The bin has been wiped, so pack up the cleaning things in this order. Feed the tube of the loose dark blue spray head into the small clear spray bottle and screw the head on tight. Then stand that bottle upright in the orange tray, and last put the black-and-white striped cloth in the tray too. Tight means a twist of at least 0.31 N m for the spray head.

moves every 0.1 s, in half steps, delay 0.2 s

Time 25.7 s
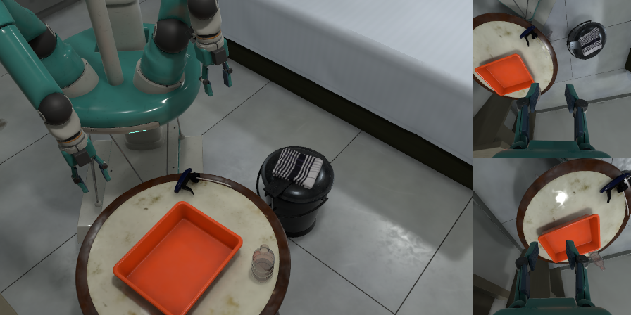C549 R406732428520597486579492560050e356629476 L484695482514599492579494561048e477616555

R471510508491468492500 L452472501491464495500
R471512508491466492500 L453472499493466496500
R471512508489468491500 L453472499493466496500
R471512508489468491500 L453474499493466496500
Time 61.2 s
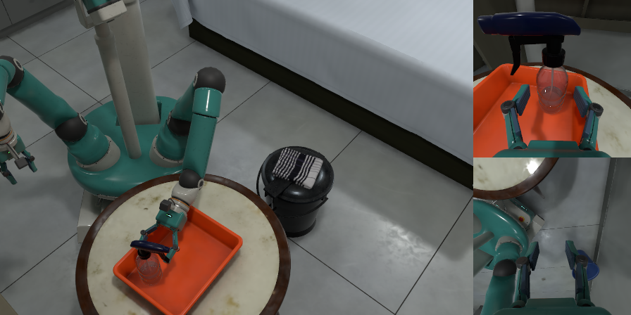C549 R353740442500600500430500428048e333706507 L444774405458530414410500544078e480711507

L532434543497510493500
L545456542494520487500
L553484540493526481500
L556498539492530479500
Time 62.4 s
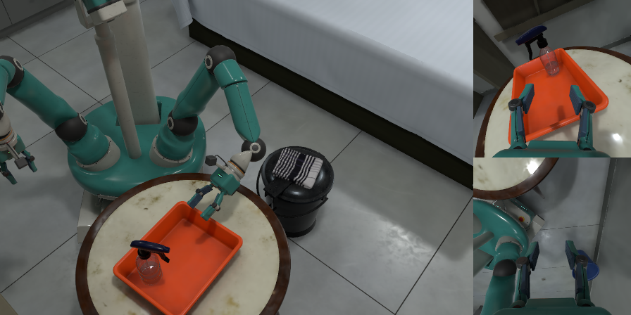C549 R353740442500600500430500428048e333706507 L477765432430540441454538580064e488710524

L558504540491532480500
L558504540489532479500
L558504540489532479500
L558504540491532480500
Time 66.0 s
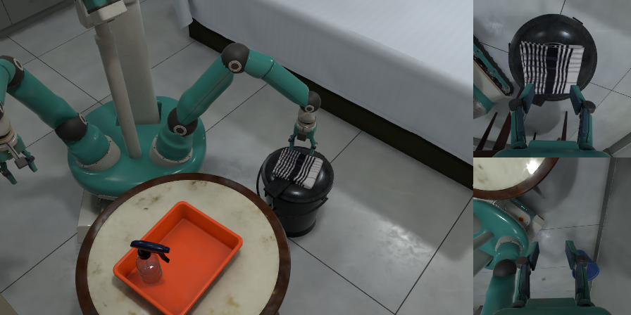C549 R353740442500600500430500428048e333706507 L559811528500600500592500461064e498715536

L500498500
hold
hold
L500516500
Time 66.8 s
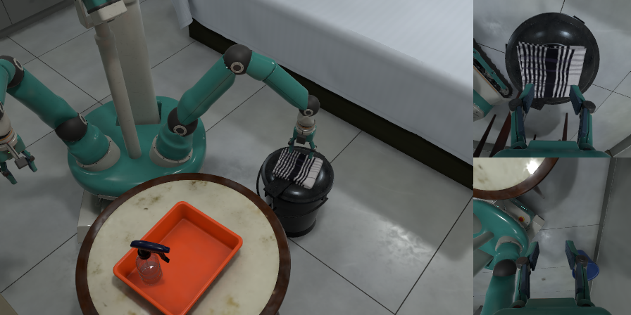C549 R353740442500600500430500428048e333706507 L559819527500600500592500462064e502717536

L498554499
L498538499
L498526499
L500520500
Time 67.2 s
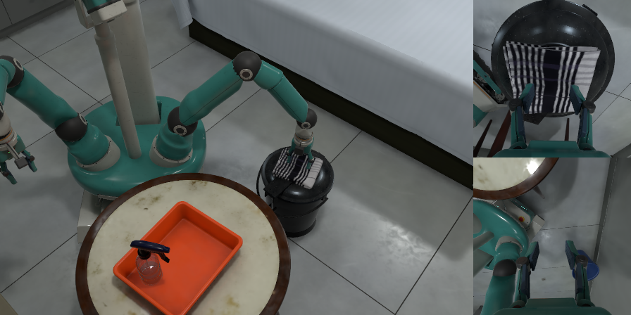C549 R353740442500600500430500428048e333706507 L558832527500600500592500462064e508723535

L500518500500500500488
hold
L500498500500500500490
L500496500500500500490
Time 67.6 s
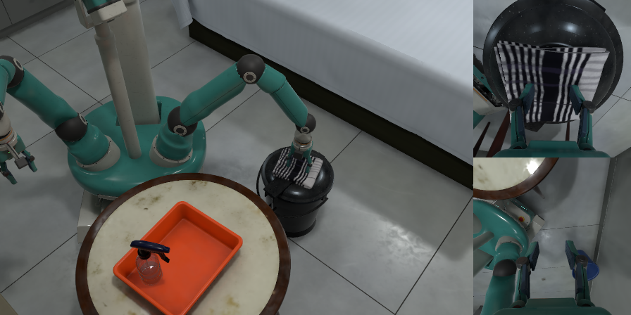C549 R353740442500600500430500428048e333706507 L558835527500600500592500462062e510725534

L500496500500500500490
L500498500500500500490
L500498500500500500490
L500498500500500500490
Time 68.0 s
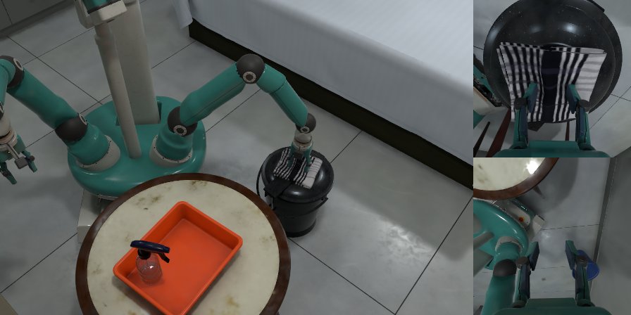C549 R353740442500600500430500428048e333706507 L558835527500600500592500462046e510724534

L500498500500500500490
L500498500500500500490
L500500500
hold
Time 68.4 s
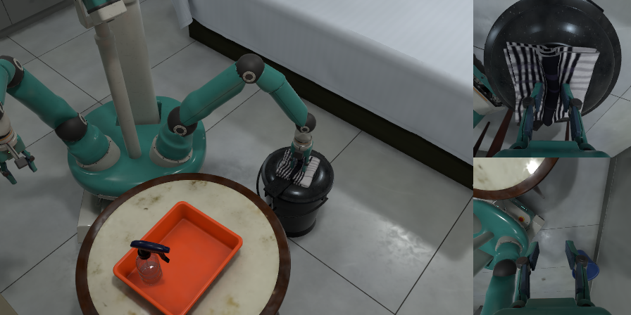C549 R353740442500600500430500428048e333706507 L558834527500600500592500462028e509724534

hold
L500500500500500500490
L500500500500500500490
hold
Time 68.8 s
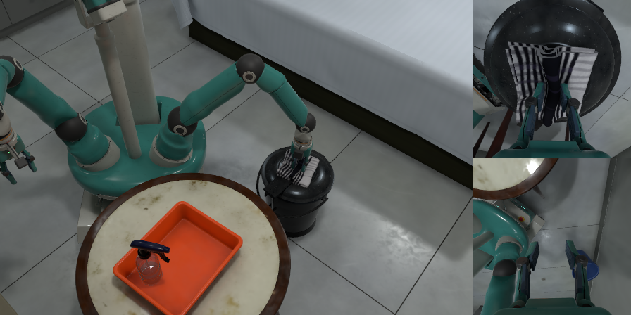C549 R353740442500600500430500428048e333706507 L559835527500600500592500462023e509724534

L499500502500500500497
hold
L500500500
L500500500500500500492
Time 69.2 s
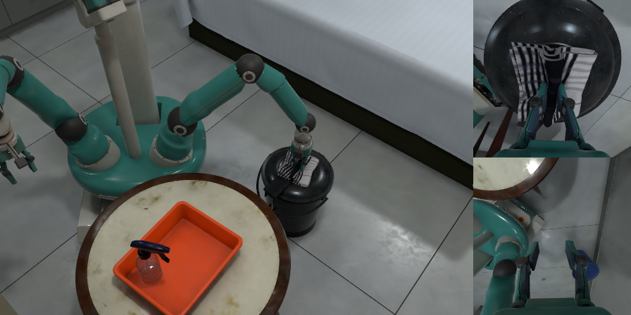C549 R353740442500600500430500428048e333706507 L558835527500600500592500462016e509724535

L500500500500500500492
L500500500500500500494
L500500500500500500494
L500500500500500500494
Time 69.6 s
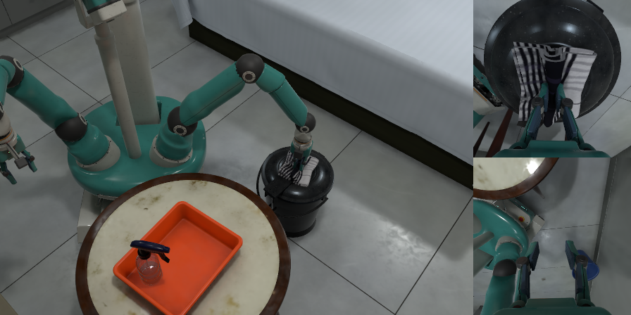C549 R353740442500600500430500428048e333706507 L558834527500600500593500462011e509724535

L500500500500500500495
L500502500499500502495
L500502500499500502495
hold
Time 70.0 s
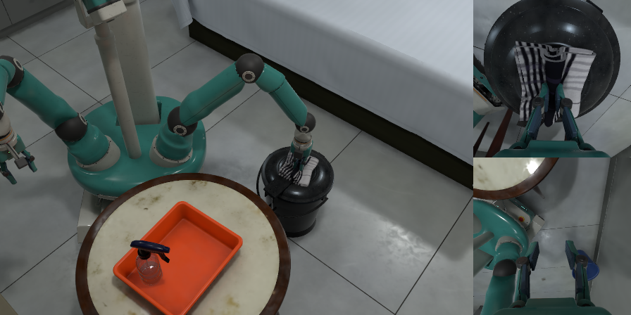C549 R353740442500600500430500428048e333706507 L558834526500600500593499462010e509724535

hold
L499498502
L499480502
L499458502
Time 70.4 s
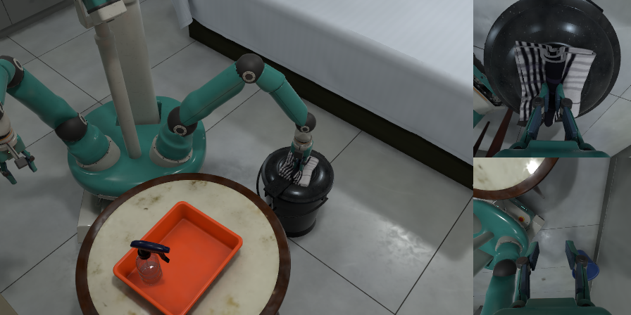C549 R353740442500600500430500428048e333706507 L558834527500600500592500462010e509724535

L500428500
L500408500
L500400500
L500406500
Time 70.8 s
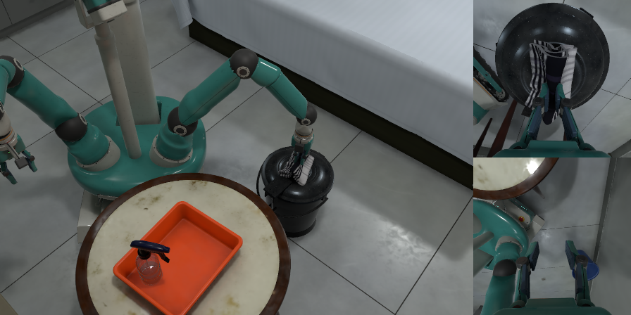C549 R353740442500600500430500428048e333706507 L558820527501600499593499462010e502718535

L500426500
L500448500
L500474500
hold
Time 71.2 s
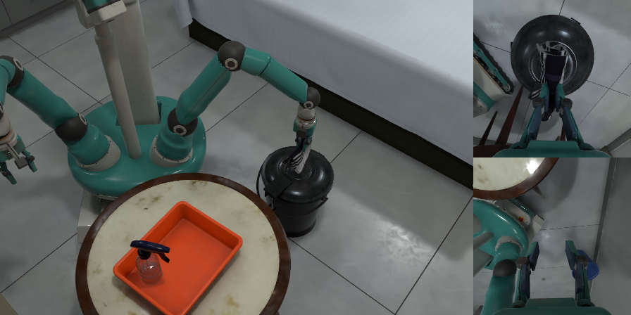C549 R353740442500600500430500428048e333706507 L558804527500600499593500462010e495713536

L500498500
hold
hold
hold
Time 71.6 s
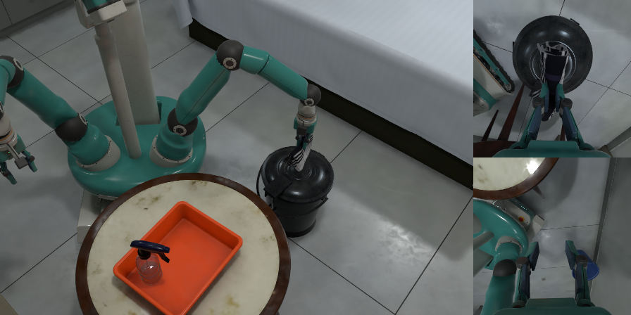C549 R353740442500600500430500428048e333706507 L558803526500600499593500462010e495713536

hold
hold
hold
hold
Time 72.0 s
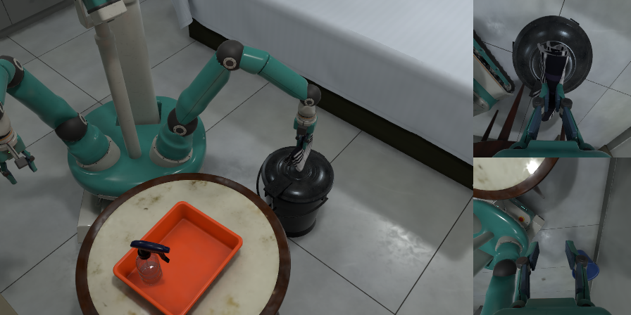C549 R353740442500600500430500428048e333706507 L558803526500600499593500462010e495713536

hold
hold
hold
L486488484500496500500
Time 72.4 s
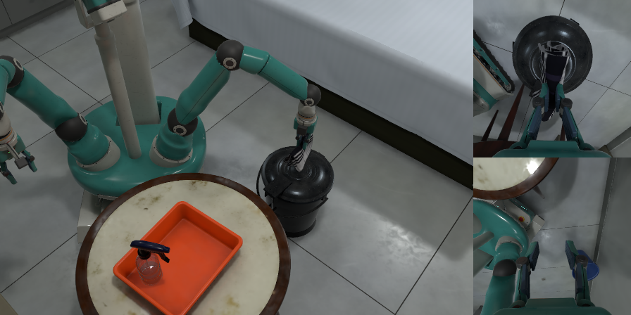C549 R353740442500600500430500428048e333706507 L558803527500600499593500462010e495713536

L472476466500488500500
L458462446500482500500
L449456434500478500500
L442452427500476500500
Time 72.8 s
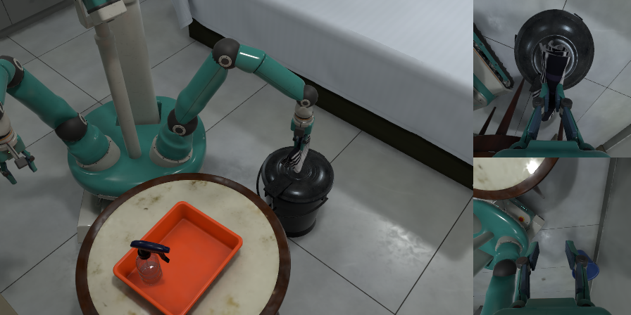C549 R353740442500600500430500428048e333706507 L551798518501600500596499471009e490710536

L440450426499474502500
L440450426498474503500
L440450426498474503500
L438450425499474502500
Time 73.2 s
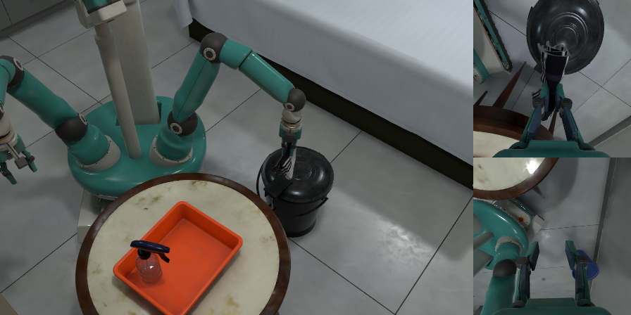C549 R353740442500600500430500428048e333706507 L540789504501600500599499487009e481706538

L439450423499474502500
L441450424499474502500
L441450424499474502500
L439450423499474502500
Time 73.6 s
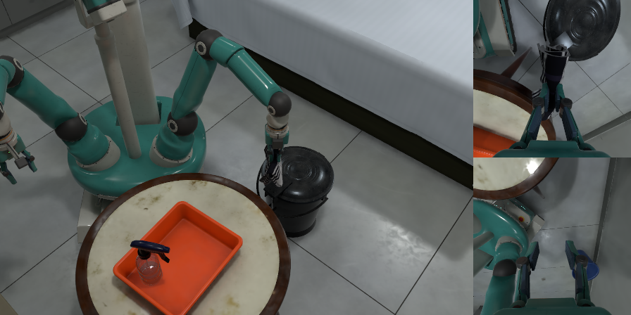C549 R353740442500600500430500428048e333706507 L526777485501600500600499508009e479705539

L439452423498474503500
L439452423498474503500
L439454423499474502500
L439458420499472502500
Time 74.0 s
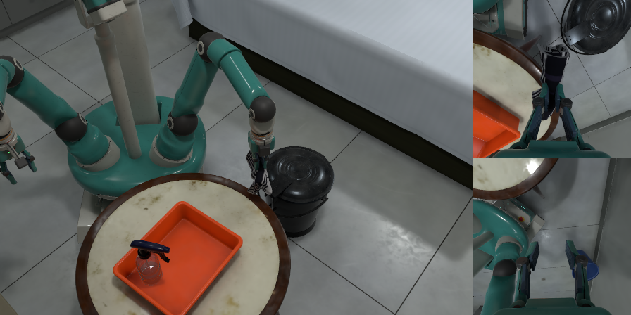C549 R353740442500600500430500428048e333706507 L512767469501600500596499527009e481706535

L437466419499472502500
L434474417499472502500
L433480414499472502500
L433488414499472502500
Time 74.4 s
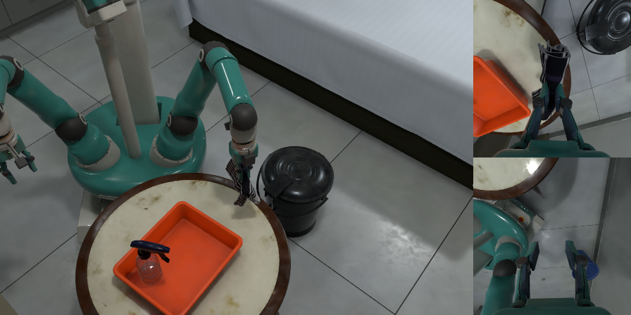C549 R353740442500600500430500428048e333706507 L500761454501600500590499544009e482707523

L435494415499470502500
L434496417499470502500
L432496416499472502500
L432496416500472500500
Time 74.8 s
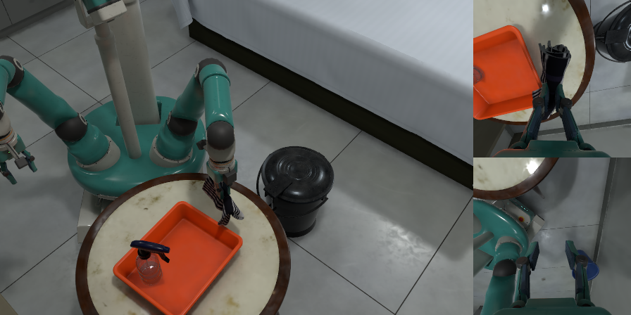C549 R353740442500600500430500428048e333706507 L486759435500600501579499562009e479711506

L434498417500472500500
L439506420498472499500
L445522429497474501500
L468558457
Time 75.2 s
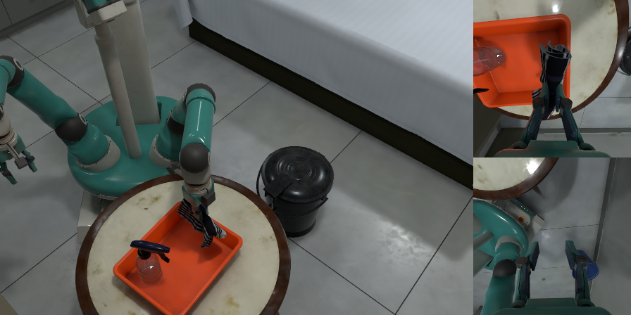C549 R353740442500600500430500428048e333706507 L470760415501600501563499578009e470720486

L490588487
L502594501499498502500
L501586503
L502570501
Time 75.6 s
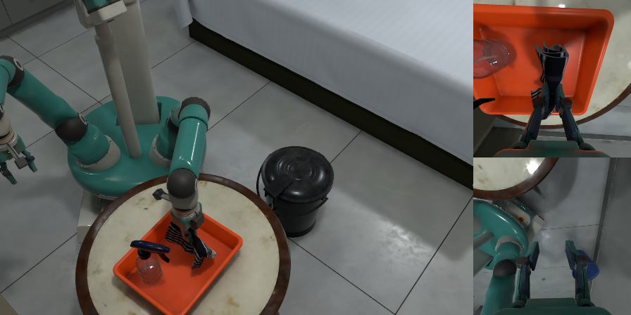C549 R353740442500600500430500428048e333706507 L467778412500600501559499581009e470722483

L502550501
L502538501
L501530503
L499518502
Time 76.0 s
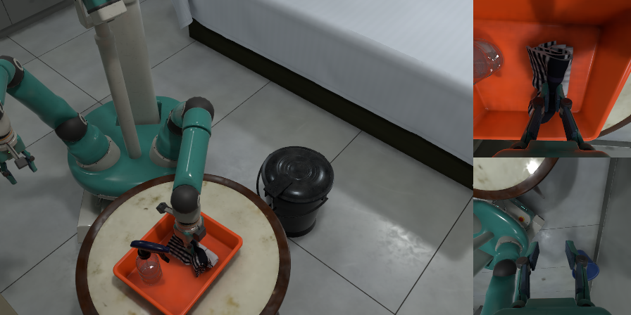C549 R353740442500600500430500428048e333706507 L467789412500600501559500581009e472723483

hold
L500506500501500498500
hold
hold
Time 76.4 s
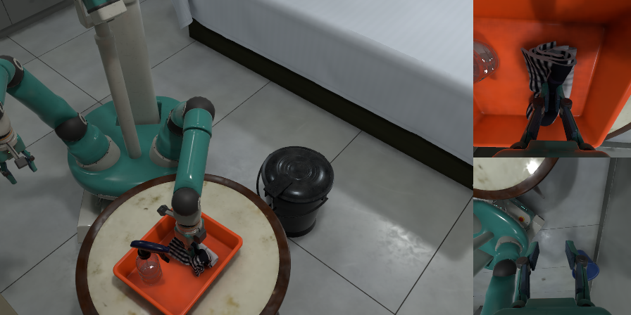C549 R353740442500600500430500428048e333706507 L467790412500600500559500581009e472723483

L500506500500500500540
L500506500500500500540
L500506500500500500540
L500506500500500500540
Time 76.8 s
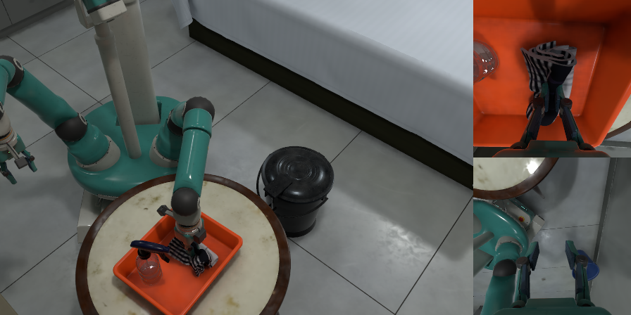C549 R353740442500600500430500428048e333706507 L467790412500600500559500581014e472723483

L499502502500500500535
hold
hold
L500498500
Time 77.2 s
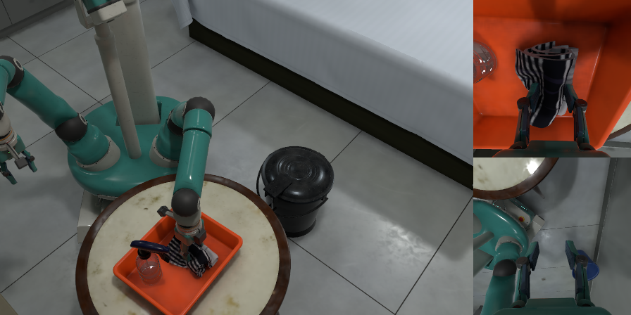C549 R353740442500600500430500428048e333706507 L467791412500600500559500581056e472723483

L500494500
L500480500
L500462500
L500440500
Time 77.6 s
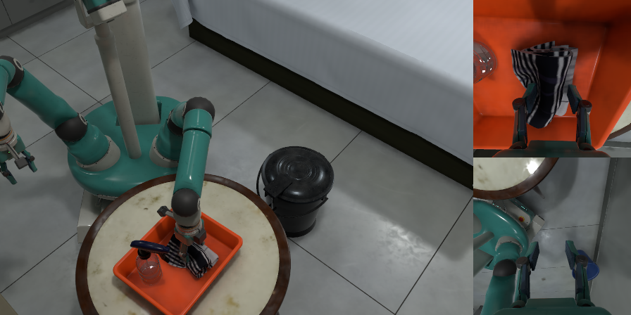C549 R353740442500600500430500428048e333706507 L467790412500600500559500581056e472723483

L499424502
L499412506
L497408512
L495410527
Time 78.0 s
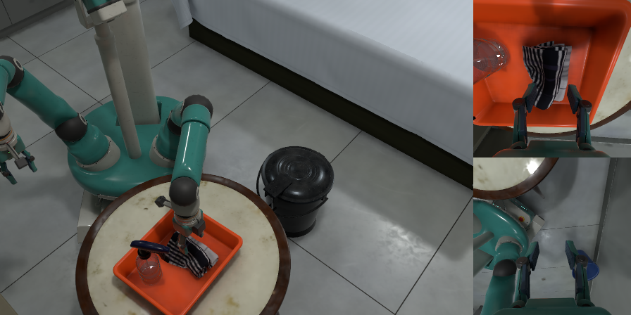C549 R353740442500600500430500428048e333706507 L467775412500600500559500581056e470721484

L494418543
L495428551
L493442550
L494458541
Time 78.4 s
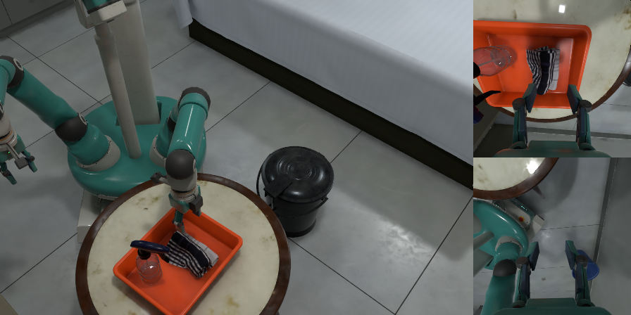C549 R353740442500600500430500428048e333706507 L466757420500600499559500581056e469716490

L497470528
L499484513
hold
L500498500
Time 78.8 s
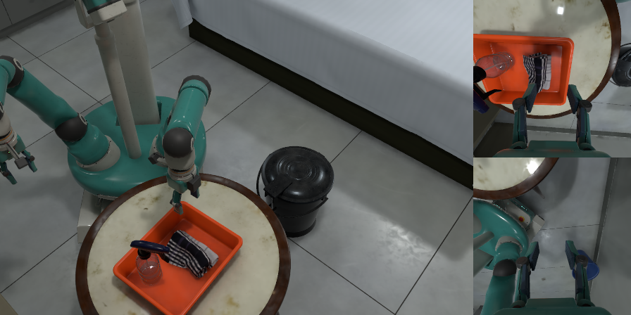C549 R353740442500600500430500428048e333706507 L465751427500600500559500581056e469713495

hold
hold
hold
hold
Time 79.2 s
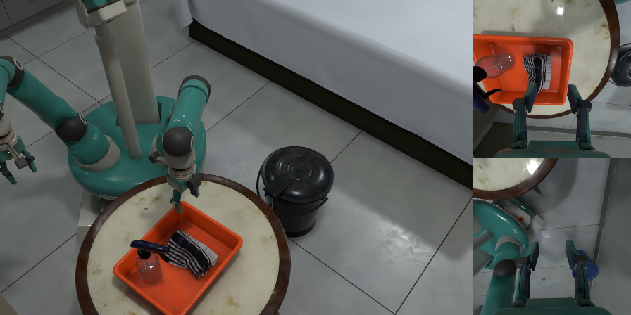C549 R353740442500600500430500428048e333706507 L465751426500600500559500581056e469713495

hold
hold
hold
hold
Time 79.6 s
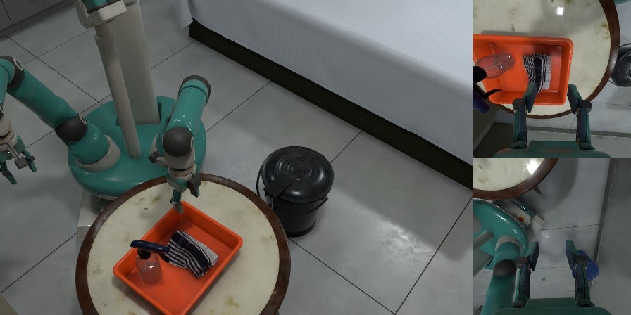C549 R353740442500600500430500428048e333706507 L465751426500600500559500581056e469713495

hold
hold
hold
hold
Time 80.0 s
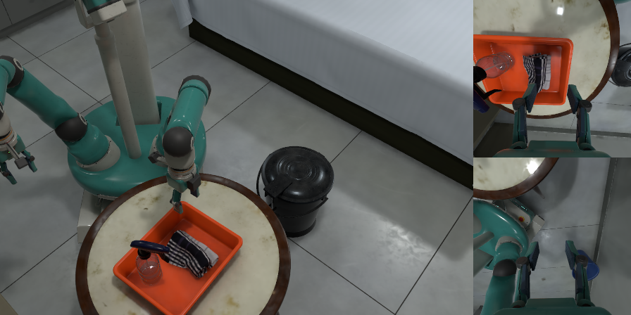C549 R353740442500600500430500428048e333706507 L465751426500600500559500581056e469713495

hold
hold
hold
hold
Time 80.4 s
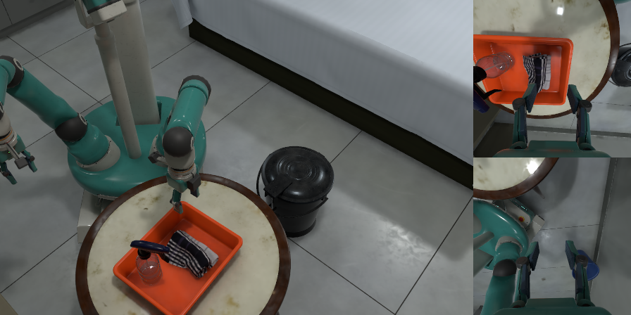C549 R353740442500600500430500428048e333706507 L465751426500600500559500581056e469713495

done
